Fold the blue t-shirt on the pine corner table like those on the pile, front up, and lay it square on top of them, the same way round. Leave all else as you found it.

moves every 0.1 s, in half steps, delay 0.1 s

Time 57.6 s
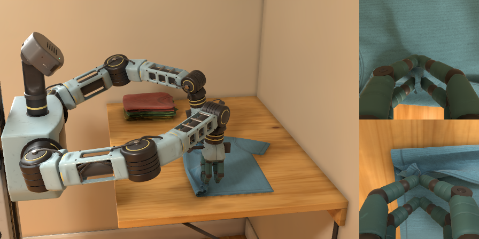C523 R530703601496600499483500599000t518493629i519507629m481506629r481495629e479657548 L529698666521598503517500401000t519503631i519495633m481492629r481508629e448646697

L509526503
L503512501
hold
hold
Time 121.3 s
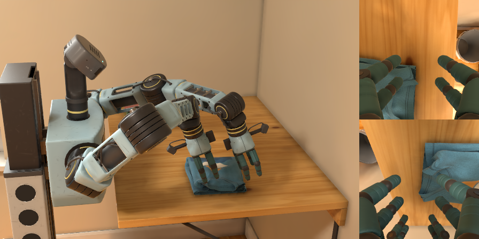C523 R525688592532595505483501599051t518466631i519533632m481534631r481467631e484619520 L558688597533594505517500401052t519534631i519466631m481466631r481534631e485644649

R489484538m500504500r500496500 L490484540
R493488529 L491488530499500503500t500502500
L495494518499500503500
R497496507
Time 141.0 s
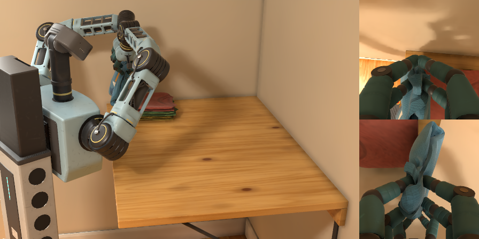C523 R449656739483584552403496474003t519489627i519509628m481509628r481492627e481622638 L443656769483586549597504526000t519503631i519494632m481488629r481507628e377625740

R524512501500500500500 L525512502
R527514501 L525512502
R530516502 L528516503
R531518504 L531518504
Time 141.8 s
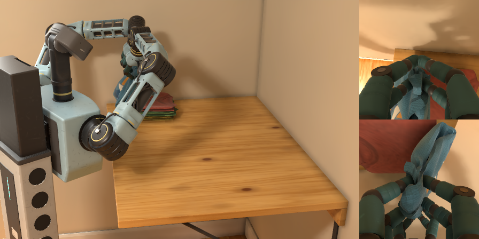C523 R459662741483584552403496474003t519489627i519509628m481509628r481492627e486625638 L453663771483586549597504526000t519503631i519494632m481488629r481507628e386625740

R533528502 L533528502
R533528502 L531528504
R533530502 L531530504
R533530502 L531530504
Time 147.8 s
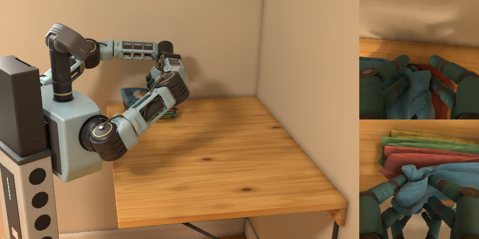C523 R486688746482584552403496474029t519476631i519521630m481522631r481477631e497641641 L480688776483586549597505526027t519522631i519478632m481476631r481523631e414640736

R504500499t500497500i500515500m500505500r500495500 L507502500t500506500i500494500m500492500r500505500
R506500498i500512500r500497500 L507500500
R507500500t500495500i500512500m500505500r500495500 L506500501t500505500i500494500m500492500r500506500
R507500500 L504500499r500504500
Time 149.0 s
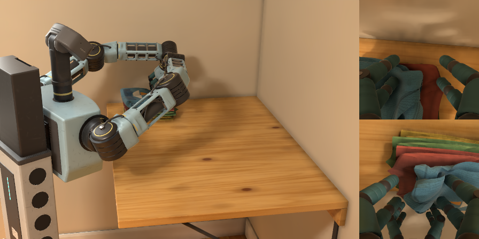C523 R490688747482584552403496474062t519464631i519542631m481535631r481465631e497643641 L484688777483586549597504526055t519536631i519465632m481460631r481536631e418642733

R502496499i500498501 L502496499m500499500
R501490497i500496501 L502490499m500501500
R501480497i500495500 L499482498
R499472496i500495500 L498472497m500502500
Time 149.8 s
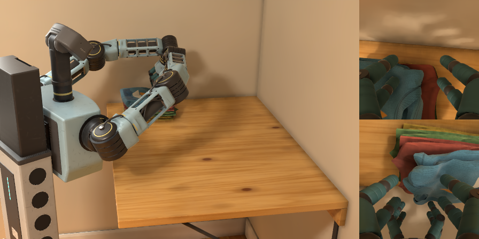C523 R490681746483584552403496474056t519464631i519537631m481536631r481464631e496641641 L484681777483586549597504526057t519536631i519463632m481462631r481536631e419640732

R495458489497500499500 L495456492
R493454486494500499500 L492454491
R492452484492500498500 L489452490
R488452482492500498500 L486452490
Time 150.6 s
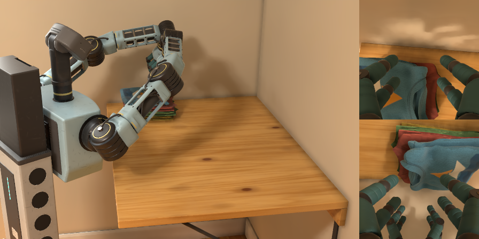C523 R488666742484587546403496475056t519464631i519536631m481536631r481464631e492634641 L482666774484586549597504526057t519536631i519463632m481463631r481536631e418635728

R495484492 L494484494
hold
hold
hold
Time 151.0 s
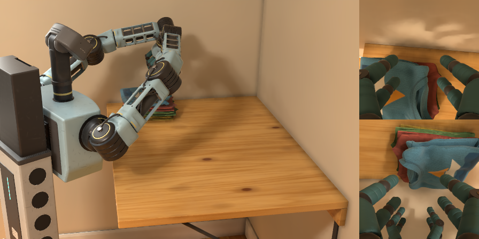C523 R487664741484588545403496475056t519464631i519536631m481536631r481464631e490633642 L481664774483586549597504526057t519536631i519463632m481463631r481536631e418634728

hold
hold
L496500498
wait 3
R501504497t500501500i500499500m500499500r500501500 L499504498t500499500i500501500m500501500r500499500
R503510498t500506499i500491499m500491499r500509499 L500508500t500494499i500509499m500509499r500491499
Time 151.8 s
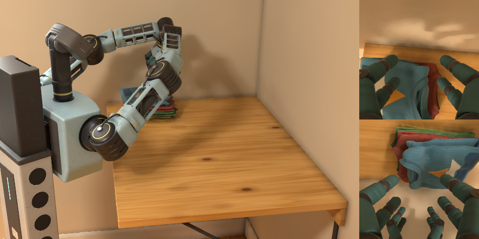C523 R487664741484588545403496475056t519464631i519536631m481536631r481464631e490633642 L481664774483586549597504526057t519536631i519463632m481463631r481536631e418634728

R506516498498500501500t500503500i500496500m500496500r500504500 L503514501t500496500i500504500m500505500r500497500
R506520498t500510498i500486497m500486498r500514498 L506518501t500490499i500514498m500515498r500486498
R506524498497500499500t500503500i500498500m500498500r500502500 L507520503t500497500i500502500m500503500r500498500
R508524497t500509498i500486497m500486497r500514497 L507522503t500490498i500515497m500514497r500485497
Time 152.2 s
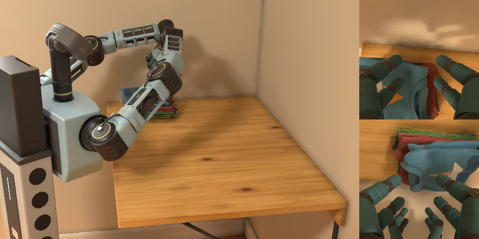C523 R489667741484588544403495475038t519472630i519527630m481526630r481474630e491635642 L482667774483586549597504526039t519528631i519473631m481474630r481526630e418635728

R508526497t500501501i500500501m500500501r500500501 L507522503t500499501i500500501m500500501r500500501
R509526499499500498500t500507499i500488498m500488498r500512498 L507524503t500492499i500512498m500512498r500489498
R509526499497500499500t500501502i500501502m500501502r500499502 L508524505t500499501i500498501m500499501r500502501
R509526499t500507499i500489498m500490498r500510498 L507524503t500492498i500512497m500511497r500489497
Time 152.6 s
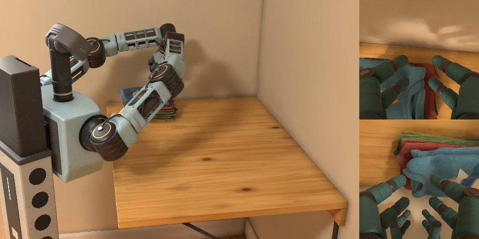C523 R490672741485589543403495475026t519477630i519520630m481519630r481481629e492636642 L484671775483586549597504526026t519522630i519480630m481480630r481520630e420637728

R506526498t500502501i500502502m500502502r500498502 L507522503t500499501i500498501m500498502r500501502
R506524498t500507498i500489497m500490497r500510497 L507520503t500494498i500511497m500510497r500490498
R506520498499500498500t500501501i500503502m500502502r500498502 L504516502t500500501i500497502m500497502r500503502
R506514498t500506498i500490497m500490497r500509497 L503514501t500493498i500511497m500510497r500490497
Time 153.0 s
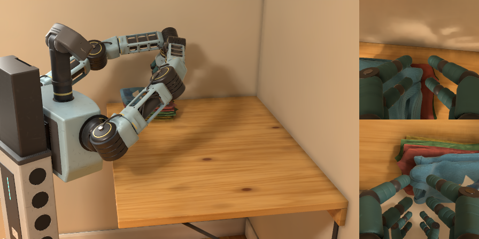C523 R492676741485589542403495475018t519482630i519515630m481516630r481484629e493638642 L485675776483586549597504526018t519518630i519485629m481484629r481516630e421639728

R503508498t500498501i500505502m500505502r500495502 Lt500502502i500495502m500495502r500505502
R501504497m500504501 L500504500t500502501
Rr500494502 L499500498
hold
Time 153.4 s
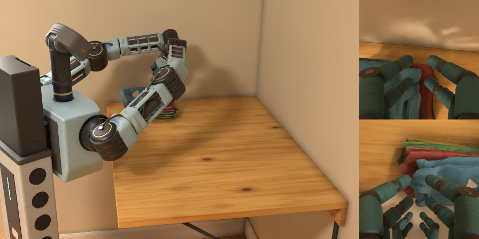C523 R492678741485590542403496475020t519481631i519517631m481517631r481482631e494638642 L486676777483586549597504526019t519519631i519483631m481483630r481518631e421640729

hold
Ri500501500
hold
R497498499t500502499i500496498m500497499r500503499 Lt500498500i500504499m500503499r500496499
Rt500506498i500489496m500491497r500510497 Lt500494498i500509497m500509497r500490497
R496498505503500501500t500503499i500494498m500495498r500506498 L496500498t500496499i500506498m500506498r500493498
R495498508506500501500t500513496i500480492m500480492r500520492 L496502498t500486494i500520491m500521491r500479491
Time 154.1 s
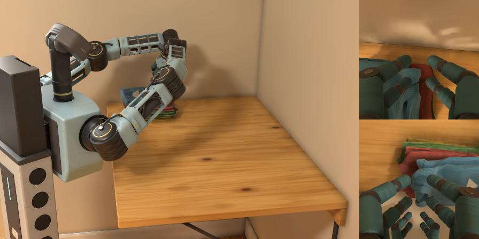C523 R492677741485590542403496475014t519484630i519514629m481515630r481485630e494639643 L486676777483586549597504526015t519516630i519485630m481485630r481515630e421640729

R493496512508500502500t500501502i500500502m500499502r500501502 L496504498t500498502i500501502m500501502r500499502
R494496513508500502500t500501502i500502503 L497504499t500500502m500499503
R493496514508500502500t500499503i500504505m500503504r500497504e494500506 L497504499t500502503i500496505m500497504r500503504
R493496514508500502500t500503501i500501502m500500502 L496506498i500499501m500499501r500500501
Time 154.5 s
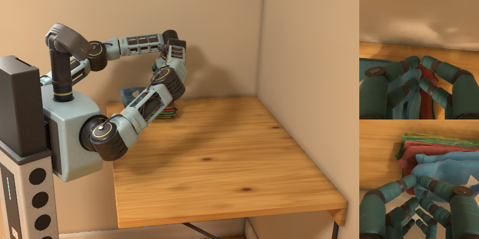C523 R491677744484588545403496475005t519488630i519508629m481509629r481491629e494639643 L485677777483586549597504526004t519512630i519492629m481490629r481509630e421640729

R492494510508500502500t500505500i500497501m500497501r500504501 L496506498t500490496i500513494m500513494r500486494
R493496507508500502500t500505500i500495500m500496500r500505500 L496508498t500496500i500504500m500504500r500496500
R494500502507500503500t500505500i500495500m500495500r500505500 L496510498t500497501r500497501
R494508499506500501500t500504499i500494498m500494498r500506498 L495514496t500499502i500500502m500501502
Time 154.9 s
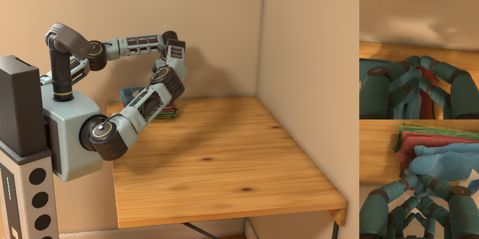C523 R490676746483585549403496474000t519492631i519507631m481508631r481493631e493639643 L485678777483586549597504526000t519508630i519494630m481493630r481506630e420640730

R493516497506500501500t500513493i500480489m500480489r500520489 L492518495t500496501i500502501m500503501
R493522497t500517490i500474484m500474484r500526484 L490520495t500490495i500514493m500514493r500485492
R492524495t500525484i500464473m500464473r500536473 L488518496t500479487i500531480m500531480r500469479
R491522494t500528480i500459464m500460465r500540464 L487514494t500470478i500542464m500541464r500458463
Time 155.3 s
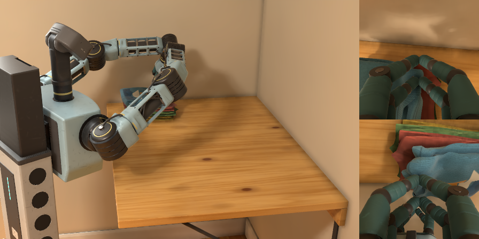C523 R489679746483584552403496474000t519495630i519505631m481506630r481495631e495639641 L484681777483586549597504526000t519506632i519494631m481493631r481506631e419640732

R490516495m500460465 L483510497i500541463m500541464r500458463
R488512496 L481508493t500472480i500541464r500459464
R487512494 L480506494
R487512494 L480506494e486492507
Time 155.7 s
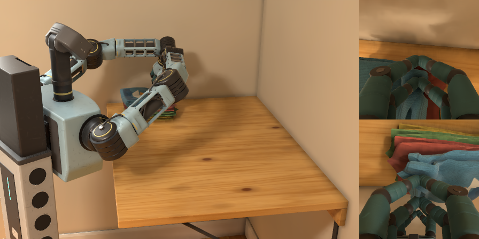C523 R488682746483584552403496474000t519496630i519505631m481505630r481496630e496639641 L482684776484585549597504526000t519504630i519495631m481495631r481504630e416639734

R487510494 L480506494
R488510496 L482506495
R491510497 L485508495
R492510495 L489508498
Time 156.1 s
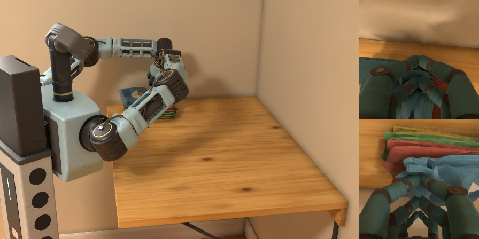C523 R486685746483584552403496474000t519496630i519505631m481505630r481496630e497640640 L478685775484586549597504526000t519504630i519495631m481495631r481504630e411637736

R495510496 L493508497
R496508498 L494508499
L496506498
hold
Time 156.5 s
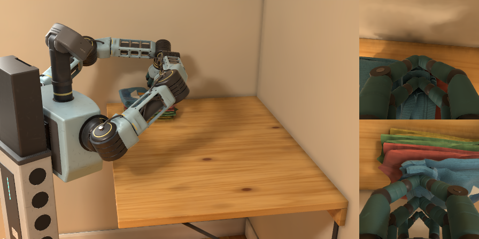C523 R485686745483584552403496474000t519496629i519505631m481505630r481496630e497640640 L478686775484586549597504526000t519504630i519495631m481495631r481504631e411637737

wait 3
R499500498
R502500499 L502502499
R504502499 L506502501
R507502500 L508502502
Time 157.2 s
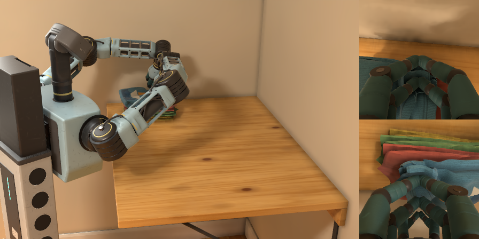C523 R485686745483584552403496474000t519496629i519505631m481505630r481496630e497640640 L478687775483586549597504526000t519504630i519495631m481495630r481504631e411638737

R510502501 L511504502
R511502502 L513504501
R513502501 L514504503
R512502500 L514504503
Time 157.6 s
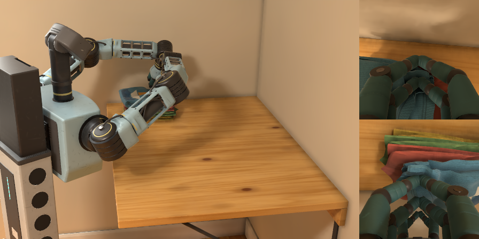C523 R487687746482584552403496474000t519496629i519505631m481505630r481496630e497641640 L479687776483586549597504526000t519504630i519495631m481495631r481504631e413639736

R512502500 L514502503
R513502501 L513502501
R513502501 L514504503
R513502501 L516504502
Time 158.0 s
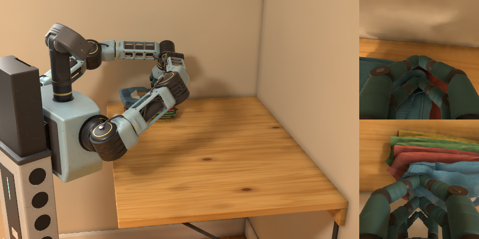C523 R489687746482584552403496474000t519496629i519505631m481505630r481496630e497642641 L482688777483586549597504526000t519504630i519495631m481495631r481504631e416641734

R512502500 L516504502
R512504500 L516502502
R512504500 L514502503
R512504500 L513502501
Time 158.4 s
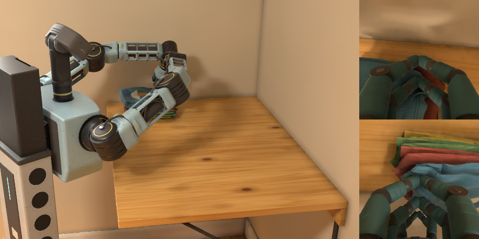C523 R491687746482584552403496474000t519496629i519505631m481505630r481496630e497643641 L485688777483586549597504526000t519504630i519495631m481495631r481504631e419642733

R510502501 L511502502
R507502500 L510502501
R506502498 L507500500
R504502499 L504500499
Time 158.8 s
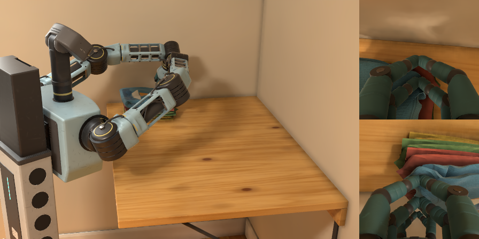C523 R493688747482584552403496474000t519496629i519505631m481505630r481496630e498643641 L487688778483586549597504526000t519504630i519495631m481495631r481504631e422644731

hold
hold
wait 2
R499494498 L499494498
R501486497 L499488498
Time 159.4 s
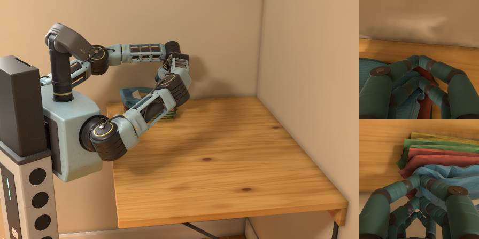C523 R493688747483584552403496474000t519496629i519505631m481505630r481496630e498644642 L487688778483586549597504526000t519504630i519495631m481495631r481504631e422645730

R501476497 L499476498
R499468496499500498500 L499468498
R498464494497500499500 L499462496
R498462494 L499462496t500474482i500539467m500538468r500461467
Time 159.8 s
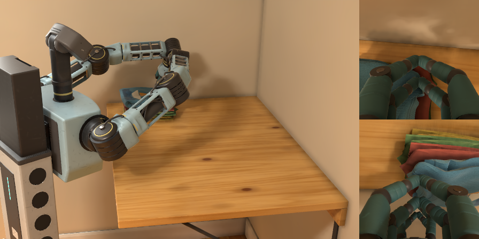C523 R494684746483584551403496474000t519496629i519505631m481505630r481496630e497643642 L488685778483586549597504526000t519504630i519495631m481495631r481504631e423644729

R497464492497500499500 L497462495t500475483i500538469m500537470r500462469
R496466491497500499500t500527481i500460465m500461466r500539465 L496462493t500474482i500539467m500538468r500461467
R495466484494500499500t500520487i500468476m500469477r500531476 L491458489501500502500t500481488i500530478m500530478r500470478
R492466481494500499500t500504497i500489493m500489493r500511493 L487456487t500497497i500510493m500509493r500491493
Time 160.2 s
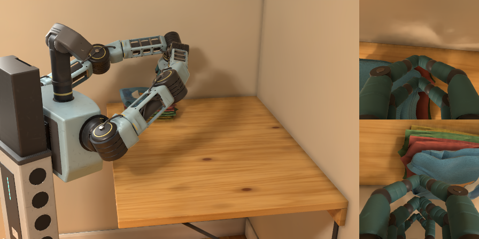C523 R493678745483585550403496475000t519496629i519505631m481505630r481496630e495640642 L487678777483586549597504526000t519504630i519495631m481495631r481504631e424642727

R490464478493500497500t500491501i500507500m500507500r500492500 L484456487t500511501i500491500m500491500r500510500
R488464474493500497500i500509501m500508501r500491501 L480454484i500490501m500490501r500511501
R486462471492500498500t500488501i500513501m500513501r500487501 L477452484503500501500t500514501i500485501m500486501r500515501
R485464469492500498500t500493501i500509501m500509501r500491501 L476452482t500508501i500490501m500490501r500510501
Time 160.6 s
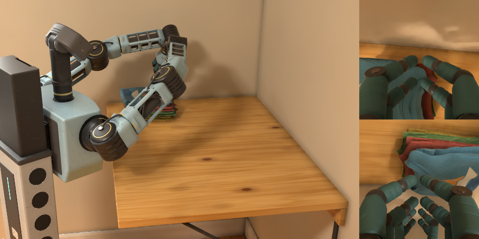C523 R492672742484587546403496475006t519488630i519510631m481510630r481490631e494637641 L485670775483585549597505526008t519513631i519489630m481488630r481512631e423639726

R484464468492500498500t500490500i500511500m500511500r500489500 L474454481t500509500i500489500m500490500r500511500
R484466468492500498500t500495500i500506500m500506500r500494500 L475454480t500506500m500493500
R484468468490500499500t500492500i500509500m500508500r500492500 L474456481503500501500t500507500i500492500m500492500r500508500
R484470468490500499500i500506500 L476458482t500506500i500493500m500493500r500506500
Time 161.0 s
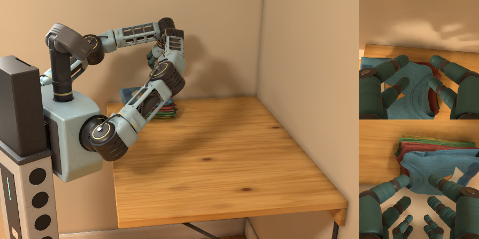C523 R489666737485590542403496475026t519479631i519521631m481521631r481479631e493633638 L481662773483585550597504525030t519523631i519477631m481477631r481523631e418633727

R485472469492500498500t500493500i500508500m500508500r500492500 L477462484t500506500i500494500m500494500r500506500
R484474472493500497500t500495500 L478464485t500506500i500494500m500494500r500506500
R486478475494500499500t500494500i500506500m500506500r500494500 L481470486t500504500m500496500
R490482480494498499500m500505500r500495500 L484474487i500497500m500497500
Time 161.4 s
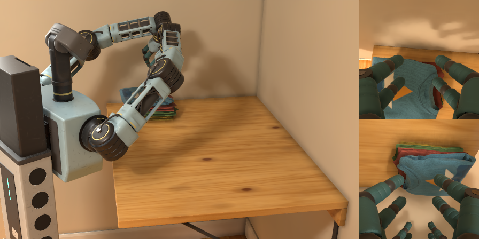C523 R487661731486592537403496476042t519471631i519529631m481529631r481471631e492629636 L477655770483584551597504525045t519531631i519470631m481469631r481530631e414628727

R492486484i500503500 L488482489501498502500t500501500i500498500r500502500
R493490490497500499500m500502500r500498500 L491488494
R496494493 L495492496
hold
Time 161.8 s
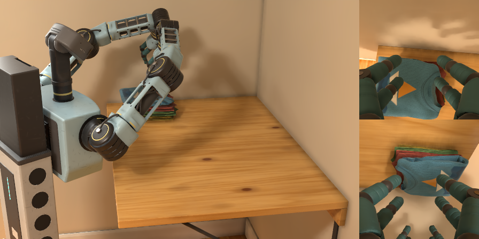C523 R486659729486592536403495475047t519468631i519532631m481532631r481468631e492628635 L476653769482584552596505526048t519532631i519468631m481468631r481532631e413627727

L498498497
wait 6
R497500499
hold
hold
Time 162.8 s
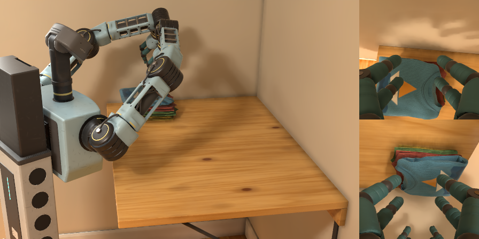C523 R485659729487593536403495476048t519468631i519532631m481532631r481468631e491628636 L476652769482584552596505526048t519532631i519468631m481468631r481532631e413627727

hold
R498496487500502500500t500497500i500503500m500503500r500497500 L497496492502502499500t500503500i500497500m500497500r500503500
R497494478497506499500t500494500i500506500m500506500r500494500 L494492487502506499500t500506500i500494500m500494500r500506500
R496490469497508499500 L492488481502508499500
R496488464497510499500t500495500i500506500m500505500r500495500 L491486479500508500500t500505500i500495500m500494500r500505500
